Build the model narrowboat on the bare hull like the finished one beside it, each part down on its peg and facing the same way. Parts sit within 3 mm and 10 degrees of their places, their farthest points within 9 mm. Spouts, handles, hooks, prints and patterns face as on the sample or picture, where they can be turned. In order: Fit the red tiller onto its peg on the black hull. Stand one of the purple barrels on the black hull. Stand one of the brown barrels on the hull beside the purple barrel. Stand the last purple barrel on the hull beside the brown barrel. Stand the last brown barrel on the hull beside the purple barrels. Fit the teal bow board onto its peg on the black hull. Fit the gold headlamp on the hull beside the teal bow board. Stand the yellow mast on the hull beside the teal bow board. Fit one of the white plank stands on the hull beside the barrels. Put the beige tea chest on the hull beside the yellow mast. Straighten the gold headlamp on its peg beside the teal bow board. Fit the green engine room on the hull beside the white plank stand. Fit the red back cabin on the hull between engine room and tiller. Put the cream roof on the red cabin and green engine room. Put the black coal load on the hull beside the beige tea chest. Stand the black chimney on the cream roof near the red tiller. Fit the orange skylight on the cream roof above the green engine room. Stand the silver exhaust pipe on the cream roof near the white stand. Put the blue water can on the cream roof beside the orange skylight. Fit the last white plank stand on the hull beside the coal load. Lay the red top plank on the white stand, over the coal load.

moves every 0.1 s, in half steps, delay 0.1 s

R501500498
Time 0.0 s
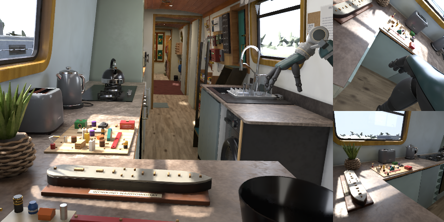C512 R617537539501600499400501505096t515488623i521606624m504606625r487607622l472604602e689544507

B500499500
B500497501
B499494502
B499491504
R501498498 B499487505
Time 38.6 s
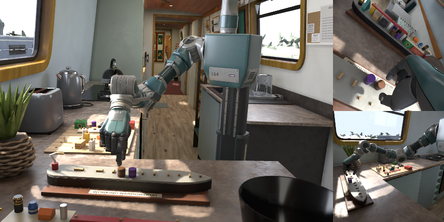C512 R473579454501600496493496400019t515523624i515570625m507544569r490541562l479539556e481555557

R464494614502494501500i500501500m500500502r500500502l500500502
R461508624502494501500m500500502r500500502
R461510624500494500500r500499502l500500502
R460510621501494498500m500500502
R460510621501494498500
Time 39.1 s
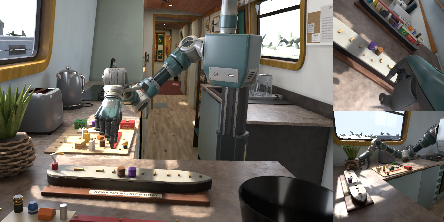C512 R461578487501600496498496400020t515523624i515571625m507544572r490540566l478539560e470560589

R459510623502494501500m500500502
R459510623502494501500
R462510622501494498500
R460510621501494498500e501474615
R460508621502494501500e507468612
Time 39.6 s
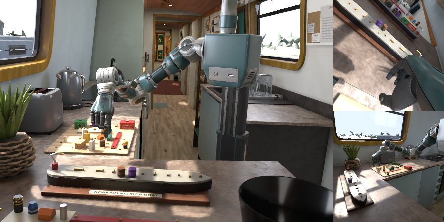C512 R450580517501600496503496400020t515523624i515571625m507544574r490540566l478539560e467557615

R460508621502494501500e512462608
R461508619500494500500e518460600
R461510619500494500500e526464590
R460510621502494501500e532474577
R458510620503494499500e538488562
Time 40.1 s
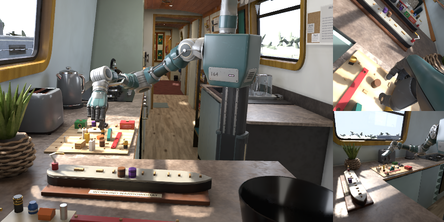C512 R437583553501600496509496400020t515523624i515571625m507544574r490540566l478539560e474547647

R458508620503494499500
R459510623502494501500
R459510623502494501500
R459512623501494498500
R459512623501494498500
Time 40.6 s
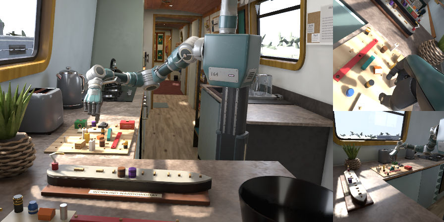C512 R427585582501600496514496401020t515523624i515571625m507544574r490540566l478539560e482547657

R460512621503496499500
R463512611503496499500
R468514596503496499500
R480524564
R491534534503498499500
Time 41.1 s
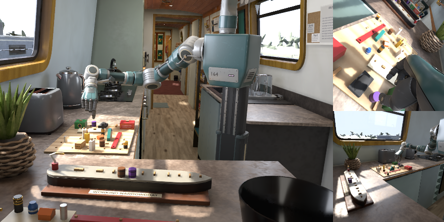C512 R416589612502600496518495402020t515523624i515571625m507544574r490540566l478539560e485545660

R499526511
hold
hold
hold
hold
hold
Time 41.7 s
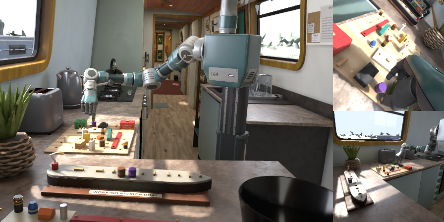C512 R416592613502600496518496402020t515523624i515571625m507544574r490540566l478539560e485546660

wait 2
R504510497e498498499
R505522498499500502500e501502498
R505526498
R503520499
R503512499
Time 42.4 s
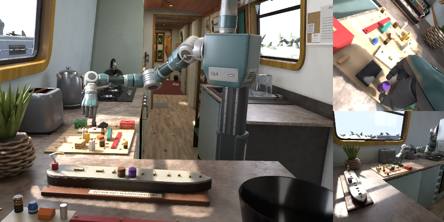C512 R416596613501600496518496402020t515523624i515571625m507544574r490540566l478539560e485546660

hold
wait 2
Rt501505500i500496500
R502498501t500511500i500490500
Rt500511500i500489500
Rt500502500i500498500
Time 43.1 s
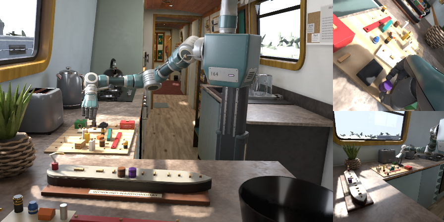C512 R416598613501600496518496402013t515528624i515567625m507544574r490540566l478539560e485547659

Rt501505498i501494498m500499498r500500499l501500498
Rt501510496i502490496m500500497r500500497
Rt501512496i502489496l501501497
Rt501512497i502489497m500500497r500500497
R504486500i501489497m500500497r500500497l501500497
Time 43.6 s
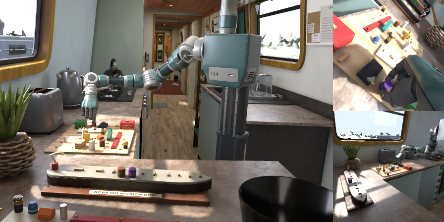C512 R416598613501600496518496402007t515531624i516563625m507544572r490540563l479540557e485547659

R505468498m500500497l500500498
R510450485m500500497r500500497l500500498
R519438458500498500500m500500497l500500498
R531446426500496500500m500500497r500501497l500501498
R542470398500494500500e487498491
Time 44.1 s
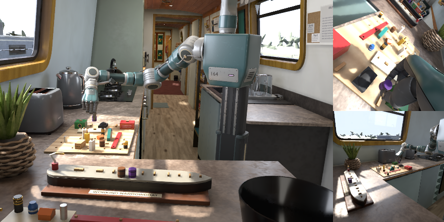C512 R418588609501600496519496402007t515531624i515563625m507544567r490540559l479540554e485545660

R547490383500494500500m500500497r500501498l500501498e481500484
R547498378500494500500e475500478
R550498377498494499500
R550498377498494499500m500501499r500501499l500501499
R550498377498494499500
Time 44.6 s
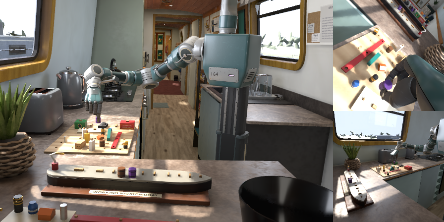C512 R429584579501600497524497403007t515531624i515563625m507544563r490541557l478541551e480545656

R550498377
R550496377497496501500
R547496378497494501500
R547496378497494501500e471536408
R548498376498494499500
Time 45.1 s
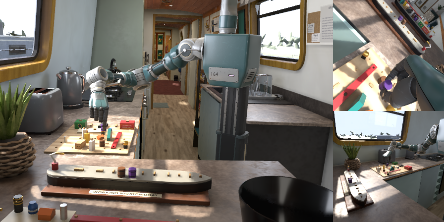C512 R442584547502600497529497404008t515531624i515563625m507545563r490542556l478542551e469545641

R551498375498494499500
R550496377499494502500
R549496379499494502500
R549496379497494501500
R549496379497494501500
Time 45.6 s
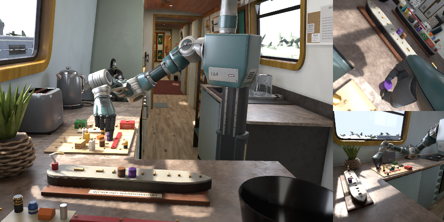C512 R455584510502600497536497407008t515531624i515563625m507545563r490542556l478542551e466557606

R549496379499494502500
R549496379500494500500
R549496379498494499500
R545496386497496501500
R543496396497496501500
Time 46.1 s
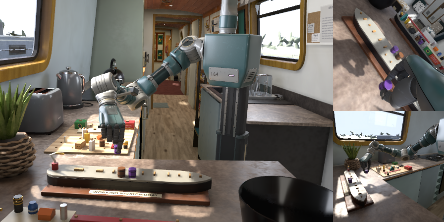C512 R468583478503600497541497409008t515531624i515563625m507545563r490542556l478542551e471556574

R534500416499496502500
R526506441
R515508467
hold
hold
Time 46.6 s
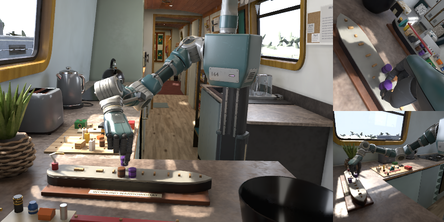C512 R475584461502600498543497410008t515531624i515563625m507545563r490542556l478542551e476552561

hold
hold
R504504502t500514496i502486496r500501500
R504510502502498501500t501516495i503484495
R504510502t501517494i503483494
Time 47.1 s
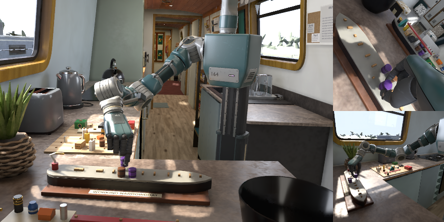C512 R474584461502600497543497410008t515531624i515563625m507545563r490542556l478542551e476553561

R504508502t501518494
R504510502
R502514501
R502516501
R504516500
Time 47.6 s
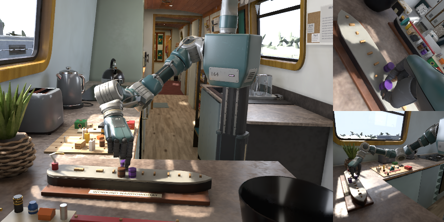C512 R474588461501600498544497410007t514532624i516563625m507545563r490543556l478542551e477553561

hold
hold
R502506501t502513496i502487496
R502500501t501505499i501496499
Rt500499500i500501500
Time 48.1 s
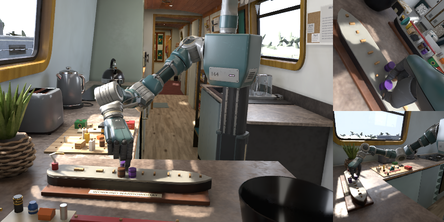C512 R474588461501600498544497410008t515531624i516563625m507545563r490543556l478542551e477553561

R504500502i500501500
Rt500499500i500502500
R504496502t500498500i500502500
R504480502t500495500i500505500m500499502r500499501l500499501
R502460505t500494500m500499505r500499502
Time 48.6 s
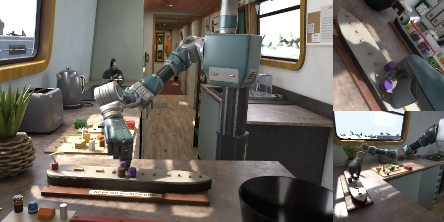C512 R474588461502600498544498410011t515529624i516565625m507545563r490543556l478542551e477553561

R494446524i499503500m499500506r500498506l501498505
R483448550m499500506r500499504l501499504
R469472581i500501500m500500506r500497504l501499506
R460502603m500499504r500498503
R455518614501502498500m500500503r500499503l501499503
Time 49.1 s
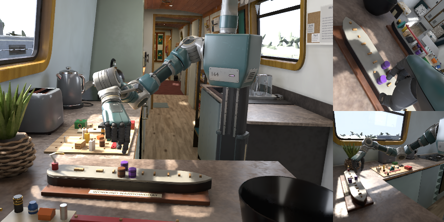C512 R470578471501600498544497410019t514523624i515570625m506544571r490540562l479540556e471553569

R457522613l500500502
R458522611r500501501l500500501
R458520611m500500501r500501501
R456520612
R456520612500500500500r500501501
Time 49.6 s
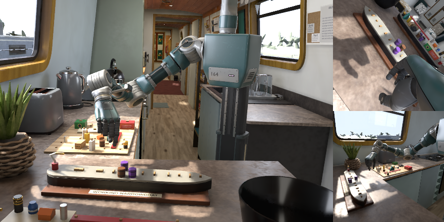C512 R457583504502600497543497410019t514523624i516571625m506544574r491540565l479539559e465556604

R456520612
R456520610
R462518600
R467516586
R477516562
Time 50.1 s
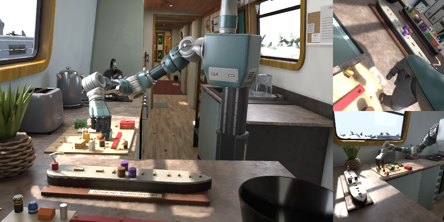C512 R445588530502600497543496410019t514523624i516571625m506544574r491540566l479539559e466552625

R486516540
R495512518
R499504506500500500500
hold
hold
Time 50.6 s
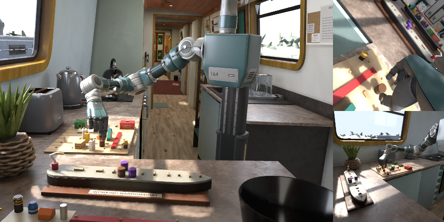C512 R441592540502600497543496410019t514523624i516571625m506544574r491540566l479539559e467550632

hold
R504510502
R503522504502498501500
R504526502
R503522499
R503512499
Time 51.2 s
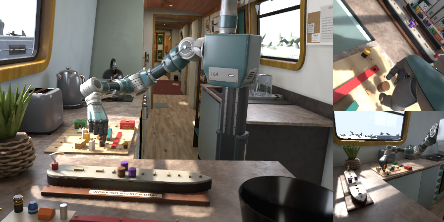C512 R441595540502600498543497410019t514523624i516571625m506544574r491540566l479539559e468551632

hold
hold
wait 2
Rt501505500i500496500
Rt501511500i500491500
Rt500511500i500490500
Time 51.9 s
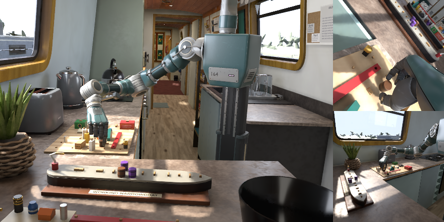C512 R441597540502600498543497410015t515526624i516569625m506544574r491541566l479539559e468551632

Rt500501500i500499500
Rt501504498i501495498m500500498r499500499l500500499
Rt501509497i501490497m500500497r499500497l500500497
Rt501511497i501490497m500500497l501500497
Rt501511497i501490497m500500497r500500497
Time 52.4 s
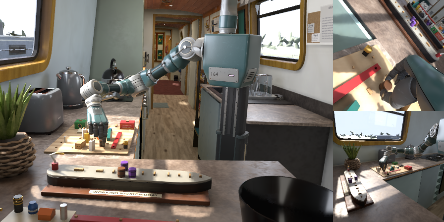C512 R441597540502600498543497410008t515531624i515563625m506544572r490540564l478539558e468551632

R505488498t501512497i502490497m500500497r500500497l501501498
R507470495m500500497l501500498
R516462474m500500497r500500497l500500498
R531466444m500500497l500500498
R549474415i501489497m500500497r500501497l500500498
